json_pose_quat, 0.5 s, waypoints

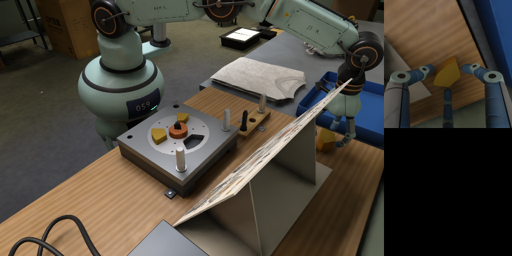R 624 266 45, -1 1 -100, 81 58 0, 64, tips 0 -40 147, 34 20 147, -35 20 147. Base. Camera 775 -408 533, -58 52 -62, 68 73 -3
{"arm": {"position": [0.624, 0.266, 0.045], "rotation": [0.004, -0.458, -0.889, -0.001], "gripper": 0.064, "thumb": [0.000, -0.040, 0.147], "index": [0.034, 0.020, 0.147], "middle": [-0.035, 0.020, 0.147]}, "base": [0.000, 0.000, 0.000]}

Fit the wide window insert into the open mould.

{"arm": {"position": [0.624, 0.265, 0.036], "rotation": [0.003, -0.458, -0.889, -0.002], "gripper": 0.044, "thumb": [0.000, -0.029, 0.147], "index": [0.026, 0.015, 0.147], "middle": [-0.026, 0.015, 0.147]}}
